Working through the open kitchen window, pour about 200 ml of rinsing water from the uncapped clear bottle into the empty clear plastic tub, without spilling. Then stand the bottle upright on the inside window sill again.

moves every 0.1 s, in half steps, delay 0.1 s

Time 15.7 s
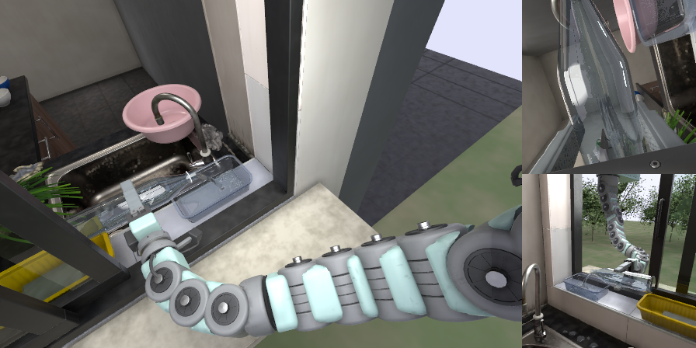C550 R417623340443500582494600496066e514614279

hold
hold
hold
hold
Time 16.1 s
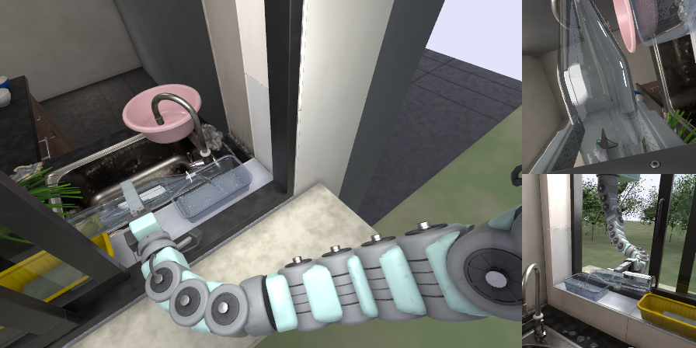C550 R417623340443500582495600496066e514614279

hold
hold
hold
hold
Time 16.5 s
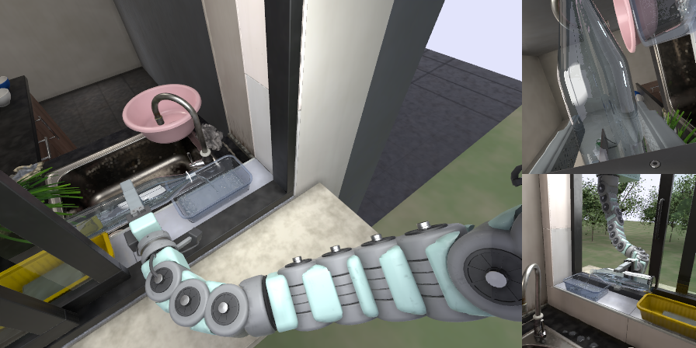C550 R417623340443500582495600496066e514614279

hold
hold
hold
hold
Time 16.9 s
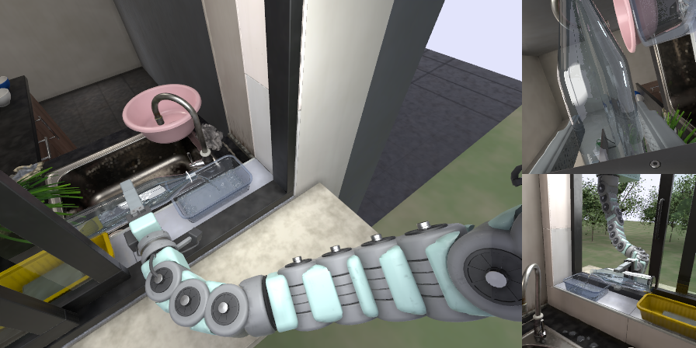C550 R417623340443500582495600496066e514614279

hold
hold
hold
hold
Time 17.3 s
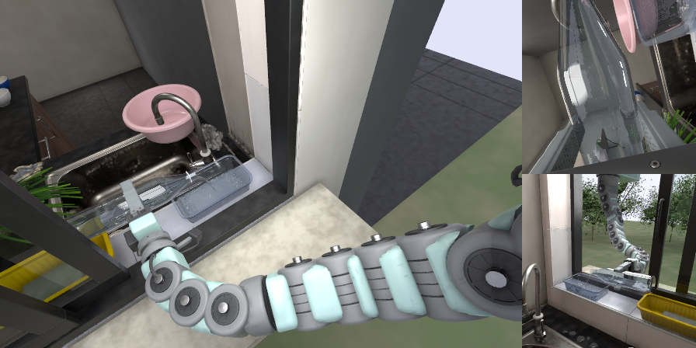C550 R417623340443500582495600496066e514614279

hold
hold
hold
hold
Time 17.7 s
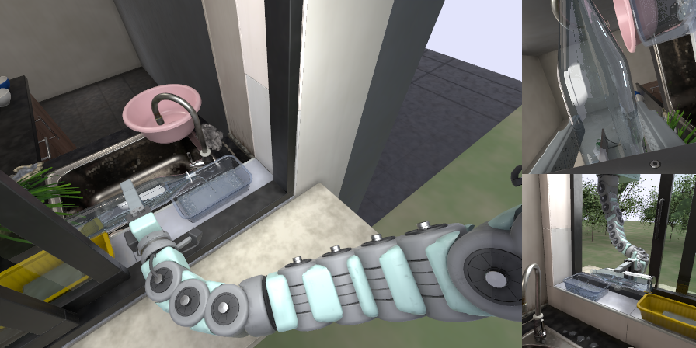C550 R417623340443500582495600496066e514614279

hold
hold
hold
hold
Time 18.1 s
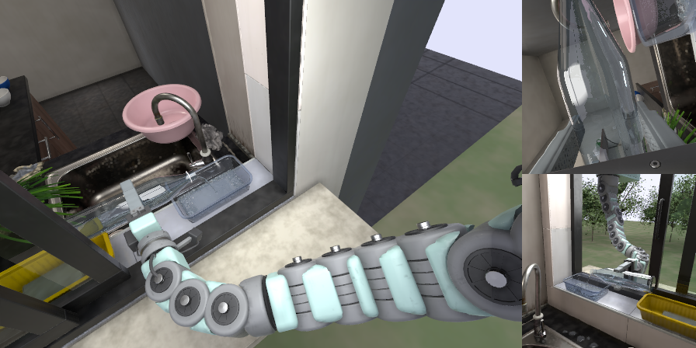C550 R417623340443500582495600496066e514614279

hold
hold
hold
hold
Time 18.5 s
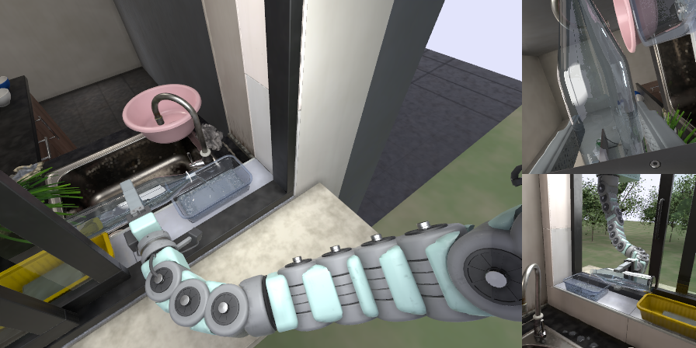C550 R417623340443500582495600496066e514614279

hold
hold
hold
hold
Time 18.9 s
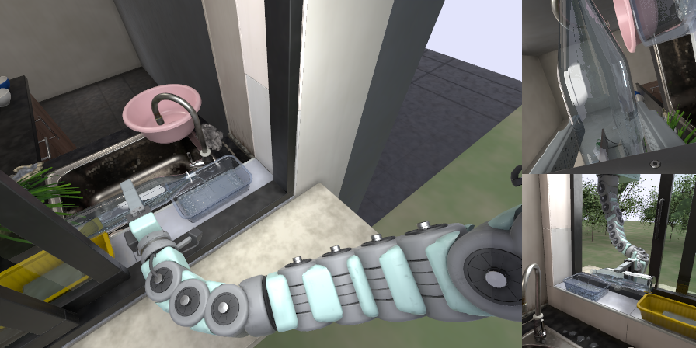C550 R417623340443500582495600496066e514614279

hold
hold
hold
hold
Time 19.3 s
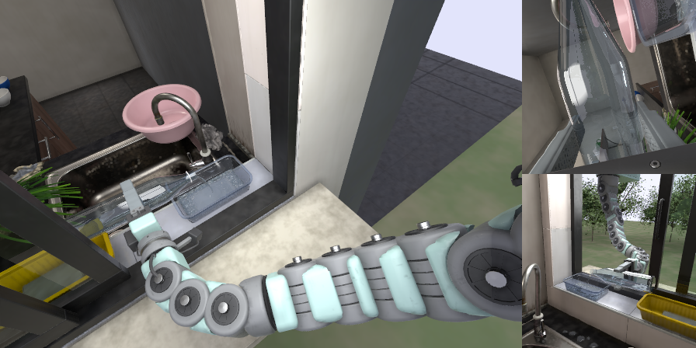C550 R417623340443500582495600496066e514614279

hold
hold
hold
hold
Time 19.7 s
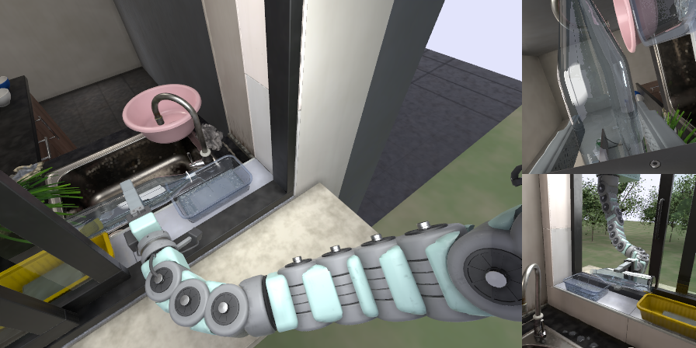C550 R417623340443500582495600496066e514614279

hold
R500498500501500498500
R500494500506500492500
R500490500511500483500
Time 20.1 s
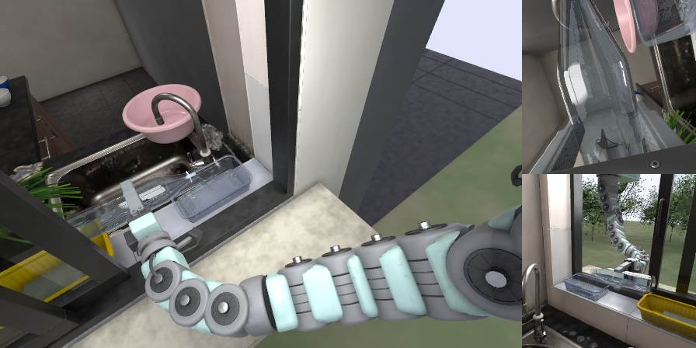C550 R417623340443500582495600496066e514614279

R500480500518500475500
R500470500521500468500
R503464504522500467500
R502458505523498469500
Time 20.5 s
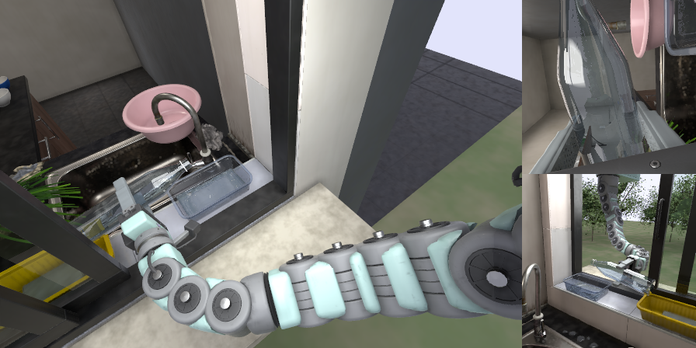C550 R417618340443501582516598510066e515613280

R504454505523498469500
R506456506524498468500
R504454505523498469500
R502456505523498469500
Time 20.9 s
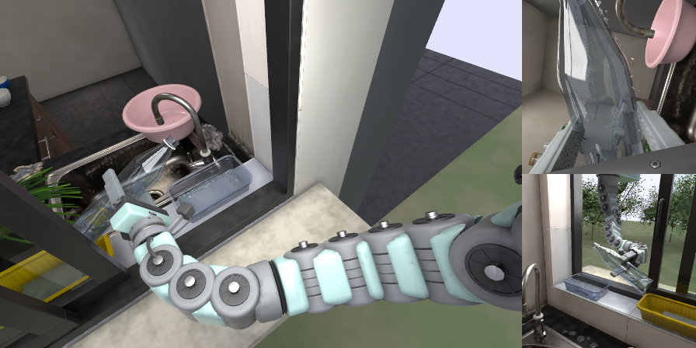C550 R418610340441501581535590525066e517611284

R499458502523496469500e506480526
R499466502523494469500
R500476504525494470500
R499484506525494470500
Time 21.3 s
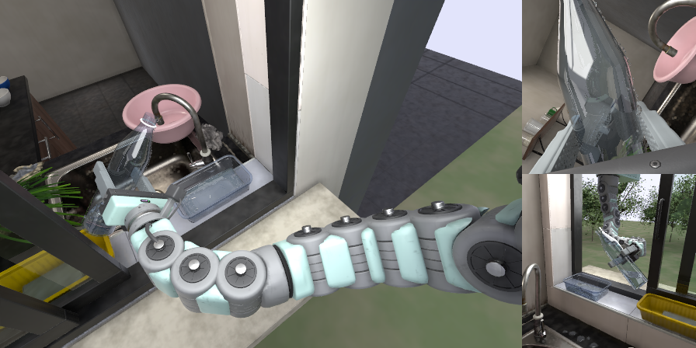C550 R419602341439501579554574541066e518608290

R496492503525492470500
R496498503524492472500
R495506504524494472500
R495512504524494472500
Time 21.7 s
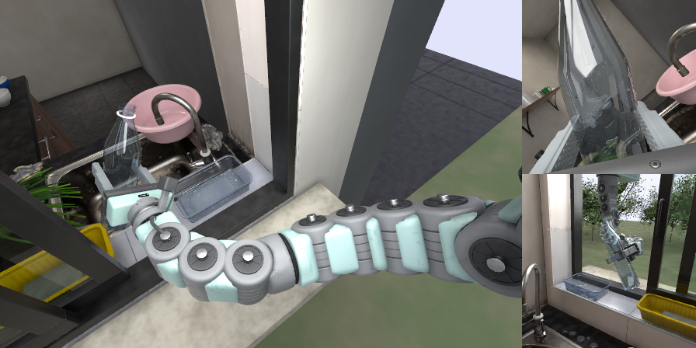C550 R418600342435500576566548557066e520606295

R495522504524494472500
R495532504525492470500
R494544503525494470500
R493550505524494472500
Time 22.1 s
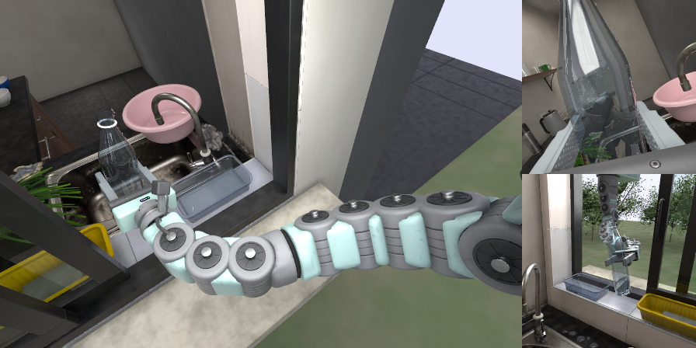C550 R417604342432499573571525566066e522607297

R493546501519496476500
R495536502514498482500
R496532503507498490500
R498528499
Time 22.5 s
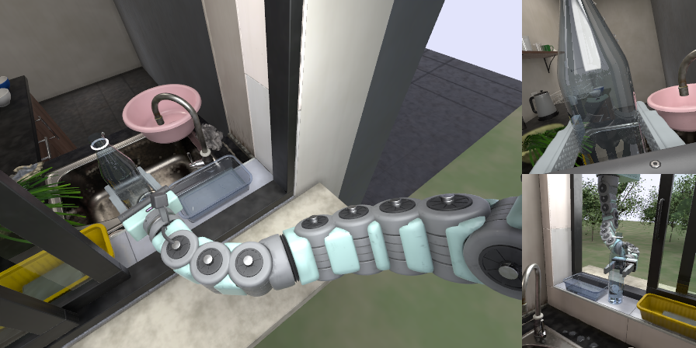C550 R416615343430499571571501570066e522610296

R501522498
R500514500
R500510500
R500506500
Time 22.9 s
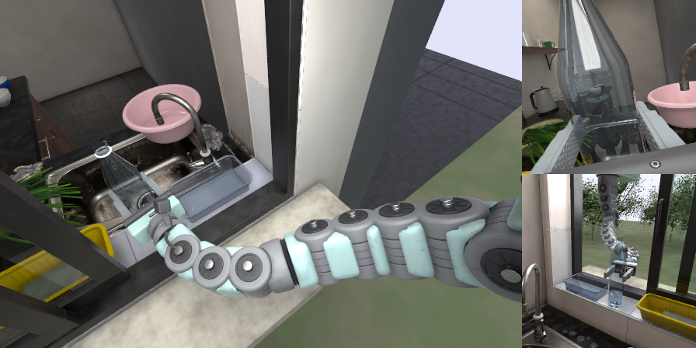C550 R415619343429500571571500571066e523611295

R500502500
hold
hold
hold
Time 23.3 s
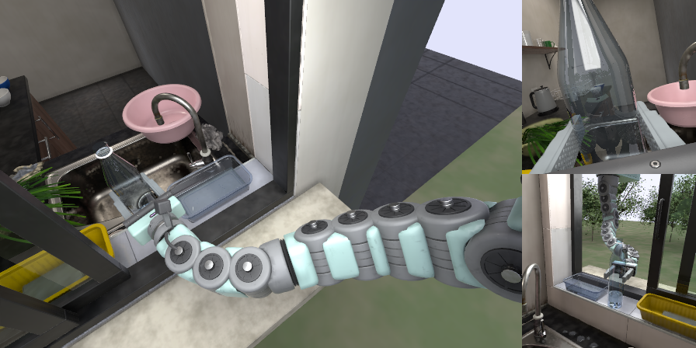C550 R416619343429500571571500571066e523612295

hold
hold
hold
hold
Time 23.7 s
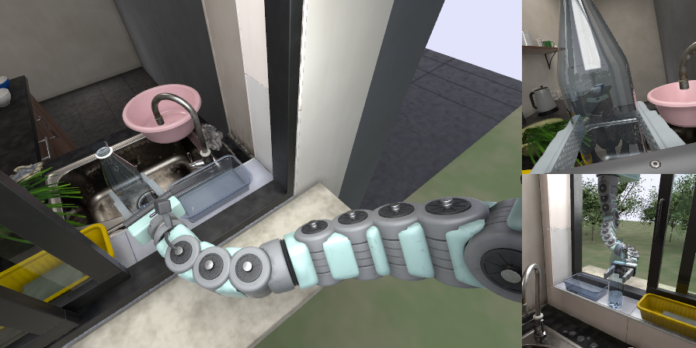C550 R416619343429500571571500571066e523612295

hold
hold
R500502500500500500522
hold
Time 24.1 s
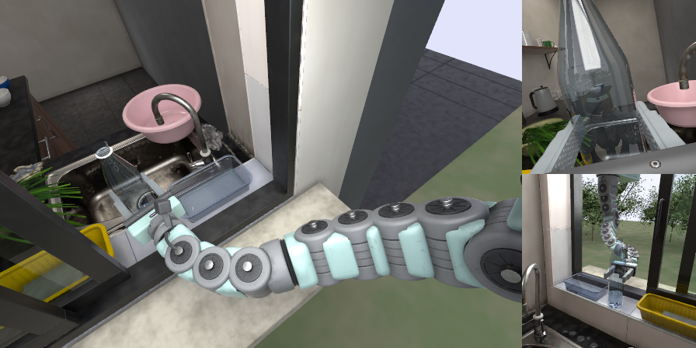C550 R416619343429500571571500571066e523612295

hold
hold
hold
R500498500
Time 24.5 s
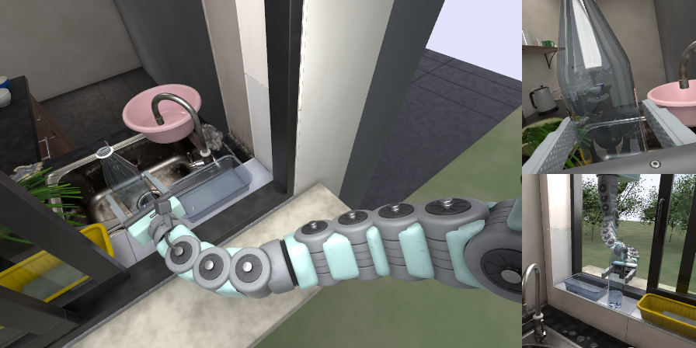C550 R415620343429500571571500571088e523612295

hold
R508500493
R518500483
R531498467502500501500
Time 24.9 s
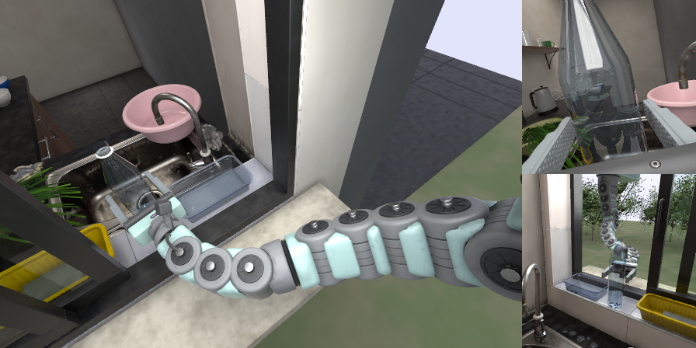C550 R417620342429500571571500571088e523612295

R543494453502500501507
R556490442
R563486436502500501517
R565480430
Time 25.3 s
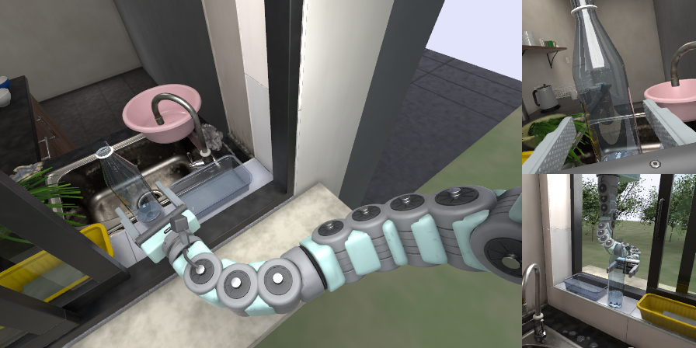C550 R427618331429500570570500571088e531615296

R566478431502502501522
R564470432e529494488
R564466435
R559464436
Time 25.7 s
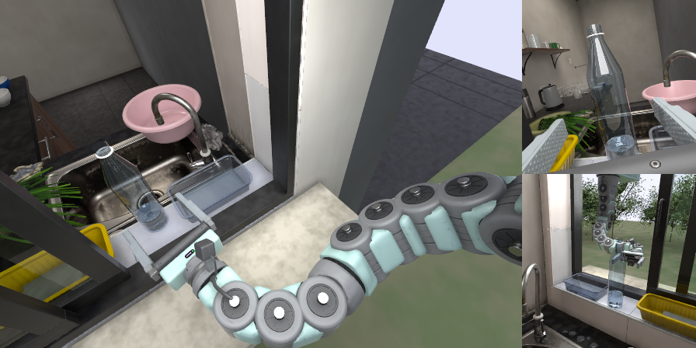C550 R442613317429500570570499571110e540615296

R553468442e520506470
R541472456e522516464
R529478470e519518465
R514486482e510512476
